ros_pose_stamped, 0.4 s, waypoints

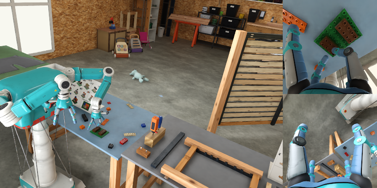R 458 -155 422, 0 0 -100, 0 100 0, 126, tips 0 -73 123, 72 0 123, 0 72 123, -72 0 123. L 319 283 66, 0 1 -100, 100 -5 0, 16, tips 0 16 123, 88 0 115, 0 -14 122, -91 0 113. Base. Camera 1265 -874 1129, -39 80 -45, 87 48 10
right_pose: {position: {x: 0.4582, y: -0.1551, z: 0.4222}, orientation: {x: 0.001, y: -1.000, z: 0.000, w: 0.000}}
right_gripper: {position: 0.1261}
right_thumb: {thumb_x: 0.0000, thumb_y: -0.0726, thumb_z: 0.1232}
right_index: {index_x: 0.0724, index_y: 0.0000, index_z: 0.1233}
right_middle: {middle_x: 0.0000, middle_y: 0.0724, middle_z: 0.1233}
right_ring: {ring_x: -0.0724, ring_y: 0.0000, ring_z: 0.1233}
left_pose: {position: {x: 0.3194, y: 0.2826, z: 0.0657}, orientation: {x: -0.725, y: -0.688, z: -0.005, w: 0.004}}
left_gripper: {position: 0.0160}
left_thumb: {thumb_x: 0.0000, thumb_y: 0.0159, thumb_z: 0.1228}
left_index: {index_x: 0.0875, index_y: 0.0000, index_z: 0.1153}
left_middle: {middle_x: 0.0000, middle_y: -0.0135, middle_z: 0.1219}
left_ring: {ring_x: -0.0910, ring_y: 0.0000, ring_z: 0.1132}
base: {forward: 0.0000, left: 0.0000, turn_left: 0.000}

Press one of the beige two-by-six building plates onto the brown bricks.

right_pose: {position: {x: 0.4583, y: -0.1549, z: 0.4219}, orientation: {x: 0.001, y: -1.000, z: 0.000, w: 0.000}}
left_pose: {position: {x: 0.3194, y: 0.2830, z: 0.0672}, orientation: {x: -0.725, y: -0.688, z: -0.005, w: 0.005}}
left_gripper: {position: 0.0231}
left_thumb: {thumb_x: 0.0000, thumb_y: 0.0184, thumb_z: 0.1236}
left_index: {index_x: 0.0957, index_y: 0.0000, index_z: 0.1088}
left_middle: {middle_x: 0.0000, middle_y: -0.0181, middle_z: 0.1233}
left_ring: {ring_x: -0.0961, ring_y: 0.0000, ring_z: 0.1084}
base: {forward: -0.0001, left: 0.0000, turn_left: 0.000}
